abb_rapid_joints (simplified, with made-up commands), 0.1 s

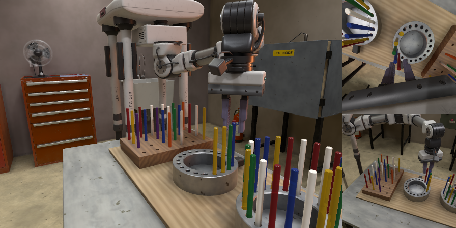R joints -27 101 87 78 80 95 2, 818 -131 141, 0 0 -100, -81 -58 0, 22. Torso joints 627. Base. Camera 1190 -480 289, -86 45 -23, 46 89 -2
MoveAbsJ [-27.2,101.0,87.2,78.3,79.5,94.8,2.5], v10, fine, tool0;
g_MoveTo 22.5;
Set_torso [627.1];
Set_base [0.0,0.0,0.0];

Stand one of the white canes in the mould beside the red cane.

MoveAbsJ [-26.9,102.1,86.4,77.5,78.7,95.9,2.8], v80, fine, tool0;
